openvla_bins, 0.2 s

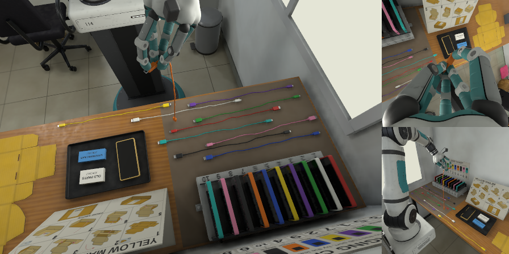R -67 -143 418, -34 71 62, -55 -68 48, 0, tips 0 -7 149, 36 -13 147, 7 3 150, -3 7 151, -9 -2 151. Base. Camera 1599, -2 -39 -92

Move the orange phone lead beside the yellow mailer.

102 129 133 131 132 131 10 128 128 128 128 128 128 128 128 128 128 128 128 128 128 128 128 128 128
